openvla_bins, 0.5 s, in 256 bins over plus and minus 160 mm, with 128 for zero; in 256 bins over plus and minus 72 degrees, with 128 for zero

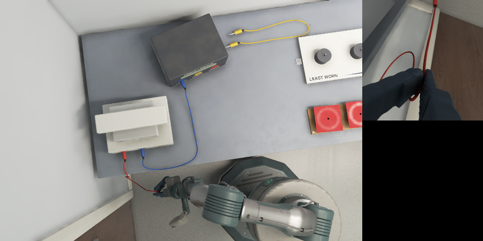R -106 318 1597, -64 20 74, 18 98 -11, 2. Base. Camera 2311, -1 -11 -99

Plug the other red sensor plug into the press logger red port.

147 119 35 128 128 123 0 128 128 128
